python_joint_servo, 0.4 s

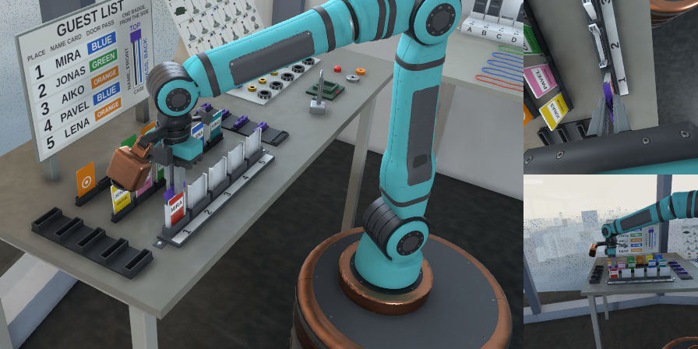R joints -47 0 106 0 74 -38, 466 432 900, 0 0 -100, -100 9 0, 9. Camera -102 1331 1666, 32 -76 -57, -91 -42 6
arm.servo_j([-0.817, 0.009, 1.843, 0.001, 1.287, -0.667])
arm.gripper.move(0.009)

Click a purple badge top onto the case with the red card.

arm.servo_j([-0.817, 0.014, 1.866, 0.001, 1.259, -0.667])
arm.gripper.move(0.000)
